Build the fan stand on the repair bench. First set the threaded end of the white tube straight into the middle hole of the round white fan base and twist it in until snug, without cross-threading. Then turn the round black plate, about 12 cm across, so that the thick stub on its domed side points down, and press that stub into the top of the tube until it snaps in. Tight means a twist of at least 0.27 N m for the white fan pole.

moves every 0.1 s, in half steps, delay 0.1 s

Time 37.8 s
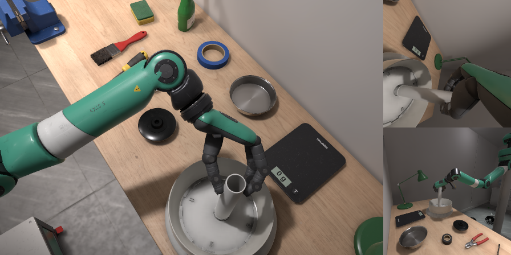C560 R527650301506565424600500508034t522529653i530583655m506584655

R490500499499448502500t500498500i500501500m500502500
R489502496499432502500t500498500i500502500m500502500
R488502492500424500500t499496500i500506500m500505500
R487500489500420500500t499497500i500505500
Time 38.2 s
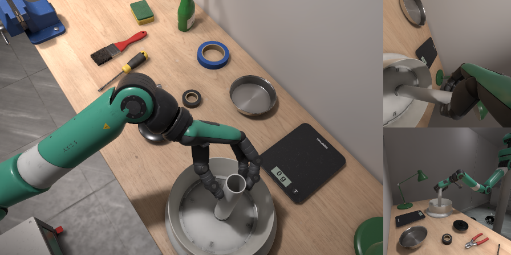C560 R526650301537565434587501549039t522526653i530586655m506586655

R489498488500420500500t500499500
R492500487500422500500t500501500
R494500487502424501500t500502500
R496500486502422501500
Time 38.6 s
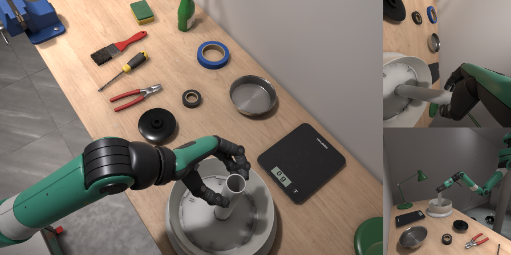C560 R525650300569564466543501590045t521525653i530590655m506590655

R499500483501416503500
R500502481501410503500
R504498482501414503500i499500500
R505498485501426503500
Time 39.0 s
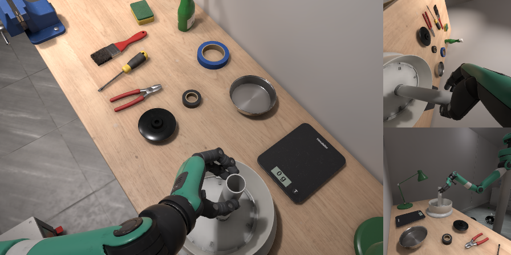C560 R525650299575564514480501598044t521526653i530590655m506590655

R504498487501432503500i500497500m500497500
R504498489501446503500i500494500m500494500
R504498493499462502500i500494500
R501500498499480502500i500494500m500494500
